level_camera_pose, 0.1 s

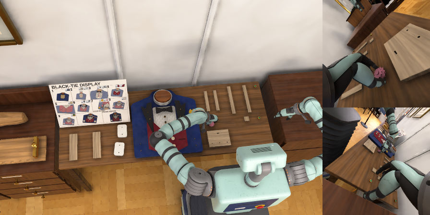R 745 1762 720, 0 100 -1, -100 0 9, 40, tips 13 3 104, 12 76 105, 6 36 63. L 365 1882 731, 3 100 1, -93 3 -36, 19, tips 13 -18 105, 13 -61 106, 6 -37 62. Base. Camera 2761, 3 91 40, 100 -3 0
R686941430500600499400500509040t500500500i500500500m500500500 L591970433503600501407503464019t500500500i500500500m500500500 B500500500

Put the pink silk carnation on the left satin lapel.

R686941430500600499400500509041i500501500m500500499 L591970433503600501407503464003t500495499i500505499m500500497
